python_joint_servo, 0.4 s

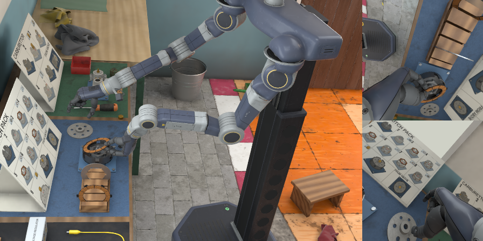R joints 47 43 -83 69 -5 -31 57, 660 -237 93, 39 -2 -92, 92 -4 40, 47, tips 15 4 124, 15 89 124, 6 44 74, -10 40 66, -21 39 60. L joints -37 27 27 70 5 -69 146, 585 -18 88, 68 -63 -38, 28 -25 93, 0, tips 15 -41 124, 24 -54 125, 7 -54 125, -10 -43 56, -22 -42 51. Torso joints 702. Base. Camera 851 1349 1233, -30 -75 -59, -95 30 10
right.servo_j([0.822, 0.747, -1.441, 1.202, -0.084, -0.538, 0.996])
right.gripper.move(0.047)
right.move_thumb(0.015, 0.004, 0.124)
right.move_index(0.015, 0.089, 0.124)
right.move_middle(0.006, 0.044, 0.074)
right.move_ring(-0.010, 0.040, 0.066)
right.move_little(-0.021, 0.039, 0.060)
left.servo_j([-0.646, 0.474, 0.468, 1.230, 0.084, -1.197, 2.556])
left.gripper.move(0.000)
left.move_thumb(0.015, -0.041, 0.124)
left.move_index(0.024, -0.054, 0.125)
left.move_middle(0.007, -0.054, 0.125)
left.move_ring(-0.010, -0.043, 0.056)
left.move_little(-0.022, -0.042, 0.051)
torso.move(0.702)
base.move(0.000, 0.000, 0.000)

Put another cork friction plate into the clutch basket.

right.servo_j([0.820, 0.748, -1.441, 1.200, -0.083, -0.537, 0.997])
right.gripper.move(0.048)
right.move_thumb(0.016, 0.004, 0.124)
left.servo_j([-0.644, 0.476, 0.468, 1.218, 0.083, -1.187, 2.553])
left.gripper.move(0.001)
left.move_thumb(0.015, -0.038, 0.124)
left.move_index(0.024, -0.056, 0.125)
left.move_middle(0.007, -0.056, 0.125)
left.move_little(-0.021, -0.042, 0.051)
